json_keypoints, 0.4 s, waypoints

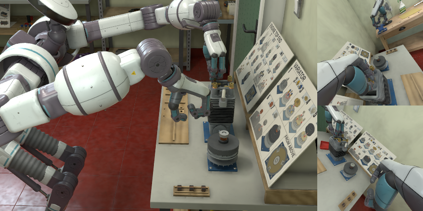R 719 -525 286, 0 0 -100, 94 34 0, 9, tips 24 37 133, 26 79 135, 9 54 93. L 816 -108 241, 3 -4 -100, -38 92 -5, 2, tips 21 -48 152, 34 -71 154, 8 -70 153. Base. Camera 686 -1513 896, -5 87 -49, 100 5 -1
{"right": {"points": [718.9, -524.6, 406.4, 705.3, -529.8, 286.5, 732.3, -520.1, 286.4], "thumb": [24.0, 37.5, 133.0], "index": [26.2, 78.8, 135.4], "middle": [8.8, 54.1, 92.7]}, "left": {"points": [812.8, -103.3, 360.7, 811.6, -98.1, 240.3, 820.0, -118.2, 241.3], "thumb": [21.3, -47.9, 152.3], "index": [33.7, -70.8, 154.3], "middle": [8.2, -69.5, 153.3]}, "base": [0.0, 0.0, 0.000]}

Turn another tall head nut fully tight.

{"right": {"points": [718.6, -524.6, 406.8, 704.9, -529.7, 286.8, 732.3, -520.0, 286.8], "thumb": [24.2, 37.5, 133.1], "index": [25.8, 78.8, 135.3], "middle": [8.8, 54.2, 92.3]}, "left": {"points": [813.5, -104.0, 360.7, 812.5, -99.4, 240.4, 818.5, -118.4, 241.3], "thumb": [15.7, -66.2, 145.1], "index": [32.0, -60.2, 150.7], "middle": [8.4, -63.4, 150.2]}}
